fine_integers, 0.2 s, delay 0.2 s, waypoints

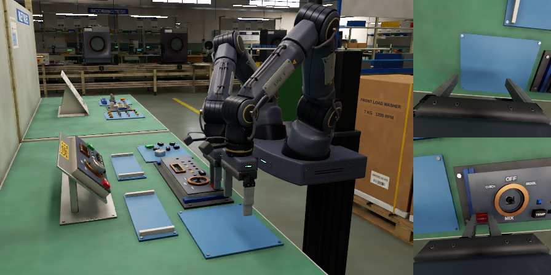R 405 185 870, 0 0 -100, 1 -100 0, 25. L 439 435 919, 0 0 -100, 1 -100 0, 110. Base. Camera 795 1245 1302, -31 -92 -24, -95 32 1
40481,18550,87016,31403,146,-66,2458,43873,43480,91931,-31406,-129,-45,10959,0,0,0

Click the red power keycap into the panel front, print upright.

40550,18574,87345,31383,-18,13,1458,43931,43526,91930,-31370,-148,162,10959,18,48,4
